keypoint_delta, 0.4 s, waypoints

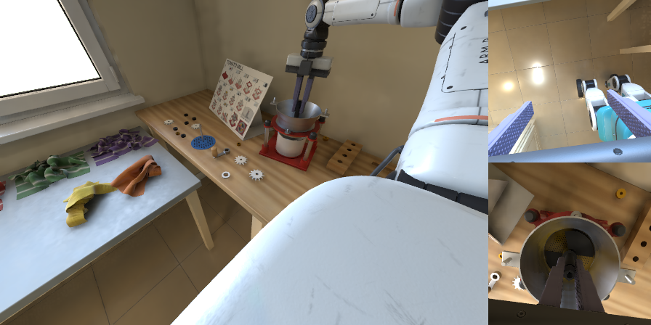R 199 265 576, 0 100 0, 86 0 -51, 17. L -323 158 -146, 0 100 0, 70 0 72, 128. Base. Head -46 43. Camera 466, 0 68 73, 100 0 0

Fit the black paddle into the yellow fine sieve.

R500502500482500510518500489 L500500500 E500500
